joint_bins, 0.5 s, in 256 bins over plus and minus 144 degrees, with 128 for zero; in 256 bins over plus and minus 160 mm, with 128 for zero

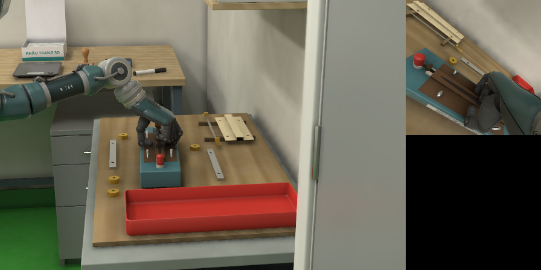R joints 1 37 -18 112 18 -67 31, 479 -220 54, -1 0 -100, 100 -2 -1, 16, tips 17 25 106, 17 69 107, 6 43 74, -10 40 66, -21 39 59. Torso joints 792. Base. Camera 415 -1785 623, 10 94 -32, 99 -11 0

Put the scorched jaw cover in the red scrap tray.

128 128 128 128 128 128 128 26 128 132 128 128 125 128 128 128 128 128 128 128 128 128 128 128 128 128 128
